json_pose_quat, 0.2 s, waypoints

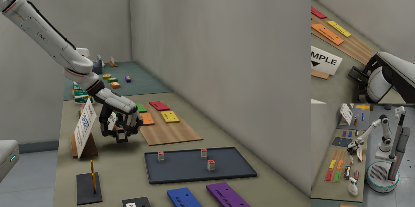R 540 205 26, -1 -1 -100, 100 8 -1, 19, tips 24 37 154, 24 92 156, 9 64 90, -14 59 80, -31 59 73. Base. Camera 618 -1015 464, 4 97 -25, 100 -4 -3
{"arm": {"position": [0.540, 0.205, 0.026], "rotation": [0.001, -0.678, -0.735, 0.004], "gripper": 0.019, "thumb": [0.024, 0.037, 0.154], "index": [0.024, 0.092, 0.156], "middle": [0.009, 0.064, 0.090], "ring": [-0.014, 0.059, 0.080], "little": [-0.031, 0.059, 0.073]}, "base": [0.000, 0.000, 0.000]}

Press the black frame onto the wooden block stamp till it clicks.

{"arm": {"position": [0.541, 0.209, 0.043], "gripper": 0.004, "thumb": [0.025, 0.042, 0.153], "index": [0.025, 0.088, 0.155], "middle": [0.009, 0.064, 0.089], "ring": [-0.014, 0.061, 0.079], "little": [-0.031, 0.059, 0.072]}}
